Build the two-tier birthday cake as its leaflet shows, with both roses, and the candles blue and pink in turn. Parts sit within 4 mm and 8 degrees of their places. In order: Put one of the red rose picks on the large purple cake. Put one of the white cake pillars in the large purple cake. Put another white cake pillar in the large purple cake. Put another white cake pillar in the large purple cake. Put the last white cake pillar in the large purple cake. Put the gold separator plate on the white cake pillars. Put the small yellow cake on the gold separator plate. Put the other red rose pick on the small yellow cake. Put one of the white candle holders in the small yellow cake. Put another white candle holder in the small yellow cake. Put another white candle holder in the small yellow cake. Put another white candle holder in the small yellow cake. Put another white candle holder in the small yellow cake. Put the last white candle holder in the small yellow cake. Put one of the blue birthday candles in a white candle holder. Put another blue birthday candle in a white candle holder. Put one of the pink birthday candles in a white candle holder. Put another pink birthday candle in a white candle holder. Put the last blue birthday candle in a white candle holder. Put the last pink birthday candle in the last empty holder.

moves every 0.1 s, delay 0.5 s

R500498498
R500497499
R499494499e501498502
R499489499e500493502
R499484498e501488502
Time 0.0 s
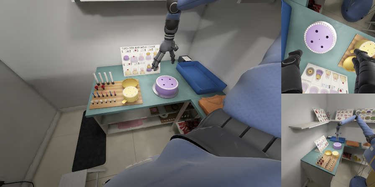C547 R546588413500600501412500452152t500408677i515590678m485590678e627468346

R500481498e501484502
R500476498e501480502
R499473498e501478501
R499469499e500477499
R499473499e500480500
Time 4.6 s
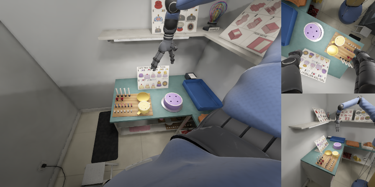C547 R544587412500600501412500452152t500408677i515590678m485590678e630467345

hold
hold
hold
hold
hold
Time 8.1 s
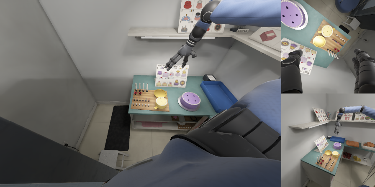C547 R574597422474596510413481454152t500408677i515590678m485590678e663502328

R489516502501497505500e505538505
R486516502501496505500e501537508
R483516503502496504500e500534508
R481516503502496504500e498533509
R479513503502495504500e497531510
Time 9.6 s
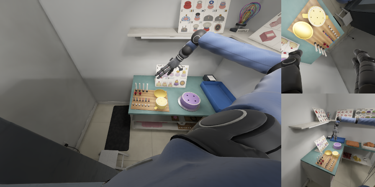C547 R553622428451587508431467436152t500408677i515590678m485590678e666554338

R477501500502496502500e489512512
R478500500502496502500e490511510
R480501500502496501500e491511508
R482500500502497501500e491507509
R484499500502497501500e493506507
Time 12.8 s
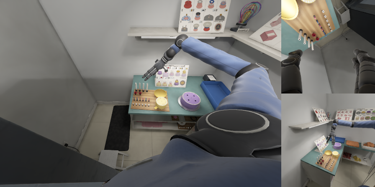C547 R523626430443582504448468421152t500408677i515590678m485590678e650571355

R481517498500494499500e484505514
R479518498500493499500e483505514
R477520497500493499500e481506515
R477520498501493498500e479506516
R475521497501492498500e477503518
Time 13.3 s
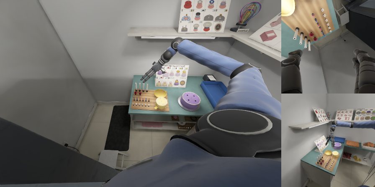C547 R517632430443582500454467418152t500408677i515590678m485590678e646573359

R475521497501491498500e475501519
R474521497502490497500e474499519
R474521498503490497500e472498520
R474521498503490496500e470498520
R477520498503490496500e469496520
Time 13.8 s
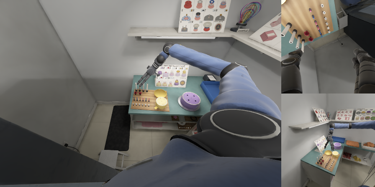C547 R506643429445583493463468412152t500408677i515590678m485590678e637576366

R477519498503489495500e467494520
R479518500503489495500e466491520
R481517502504489495500e466488520
R484514504505489494500e467486518
R486512505505489494500e465485518
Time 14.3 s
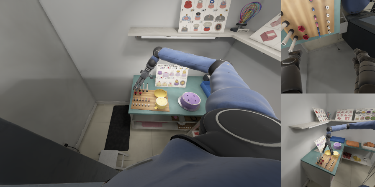C547 R494655429451586486478472406152t500408677i515590678m485590678e623575376

R488511506505489494500e465483517
R491509508506489493500e466483515
R494507511506490493500e467480514
R496504512506491493500e468479513
R498502514506491493500e469478511
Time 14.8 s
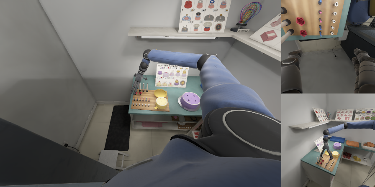C547 R483666430464591482498480402152t500408677i515590678m485590678e602568388

R500499515506491493500e471480509
R501498516506492493500e472479507
R503497516506492493500e473479506
R504494516506493493500e475480507
R504493515505494494500e479484505
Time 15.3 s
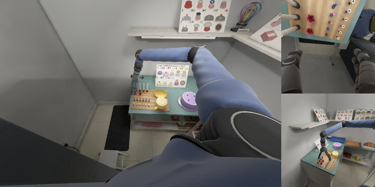C547 R480671436476596484513487402152t500408677i515590678m485590678e590559393

R504492515505495495500e481485503
R505493514505495495500e481487503
R505492512504496495500e483488502
R503492510503497496500e484490502
R504495507503497497500e489494501
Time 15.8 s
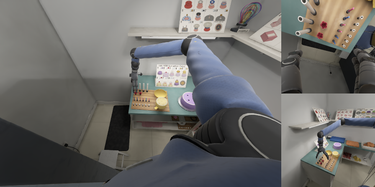C547 R482670446490599492527495404152t500408677i515590678m485590678e576546397

R502492506502498498500
R502497502501499498500
R500497500
hold
hold
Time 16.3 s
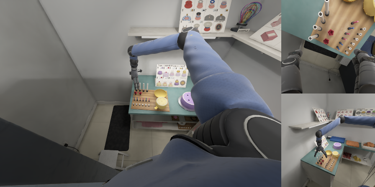C547 R484667452498600498534499406152t500408677i515590678m485590678e570540398

Rt500501500i500499500m500499500
R500500498t500509500i500491500m500491500
R500503499t500512500i500488500m500488500
R500505499t500511500i500489500m500489500
R499507498t500509499i500490499m500490499
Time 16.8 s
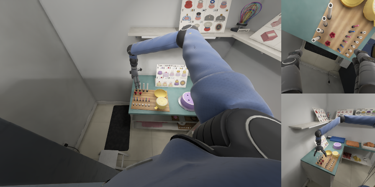C547 R485666455500600500536500407152t500408677i515590678m485590678e568538398

R499509498t500507500i500489500m500489500
R500512498t500506500i500489500m500489500
R500514499t500506500i500488500m500488500
R500517498t500507500i500489500m500489500
R500519498501500500500t500507500i500489500m500489500
R500520498t500508500i500488500m500488500
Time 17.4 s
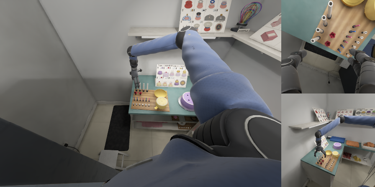C547 R485669455500600499536499407128t500423677i515574678m485574678e568539398

R500521498t500508500i500488500m500488500
R500523498t500509500i500488500m500488500
R499521499t500509500i500488500m500488500
R499519498t500510500i500488500m500488500
R499517499t500509500i500489500m500489500e491511500
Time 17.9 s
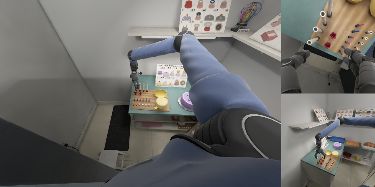C547 R485678455500600500536500407102t500433677i515557678m485557678e566544398

R500516498t500511500i500495500m500495500
R500514498t500511500i500496500m500496500
R500513498t500512500
R500510499t500502499i500497499m500497499
R500509499t500507498i500492498m500492498
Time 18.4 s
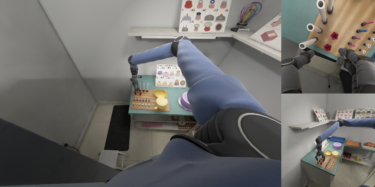C547 R485690455500600500536500407070t500447677i515539678m485539678e564552399

R500507498t500502500i500499500m500499500
R499506498t500509499i500496499m500496499
R499504498t500501501i500504501m500504501
R499502498t500501501
R500500499t500499501
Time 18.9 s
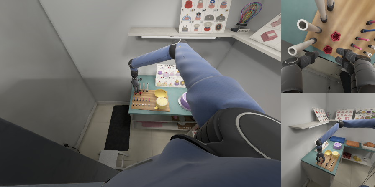C547 R485698455500600500536500407051t500460677i515533678m485533678e561556399

hold
hold
hold
R499507499t500506500i500495500m500495500
R498516500
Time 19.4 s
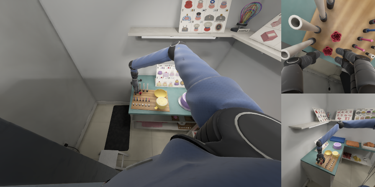C547 R486701455500600500536500407046t500465677i515533678m485533678e561558399

R498518500t500506500i500495500m500495500
R499513500t500506500i500495500m500495500
R500505500t500506500i500495500m500495500
Rt500506500i500495500m500495500
Rt500506500i500495500m500495500
Rt500500499i500500499m500495500
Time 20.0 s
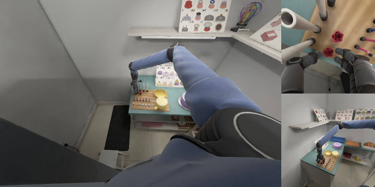C547 R485706455500600500536500407038t500470677i515530678m485530678e559561399

Rt500503499i500498499m500499500
R500497498t500506498i500496499m500498499
R500489498t500510497i500494498m500496498
R500478498t500508498i500494499
R501464499
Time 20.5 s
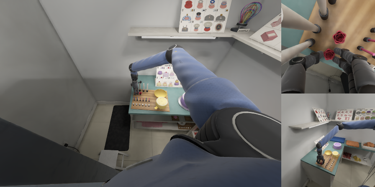C547 R485709456500600500536500407027t500475678i515526679m485524678e558563398

R504454499e509474501
R513445498
R526442498500502499500t500508497i500493498m500495498
R542449498500503499500i500492498m500494498
R554461498499504500500t500509497
